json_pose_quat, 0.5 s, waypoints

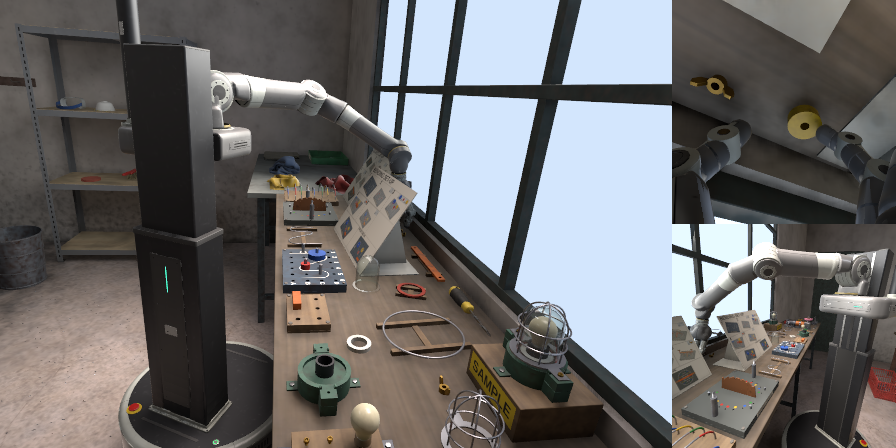R 583 -521 42, 13 -9 -99, 58 82 1, 68, tips 0 -47 176, 30 122 159, 0 45 178, -30 125 157. Base. Camera -964 -795 531, 89 32 -32, 35 -93 6
{"arm": {"position": [0.583, -0.521, 0.042], "rotation": [0.076, 0.302, 0.950, -0.021], "gripper": 0.068, "thumb": [0.000, -0.047, 0.176], "index": [0.030, 0.122, 0.159], "middle": [0.000, 0.045, 0.178], "ring": [-0.030, 0.125, 0.157]}, "base": [0.000, 0.000, 0.000]}

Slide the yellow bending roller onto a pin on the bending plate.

{"arm": {"position": [0.593, -0.512, 0.025], "rotation": [0.079, 0.291, 0.953, -0.012], "gripper": 0.069, "thumb": [0.000, -0.047, 0.175], "index": [0.030, 0.125, 0.156], "ring": [-0.030, 0.124, 0.157]}}
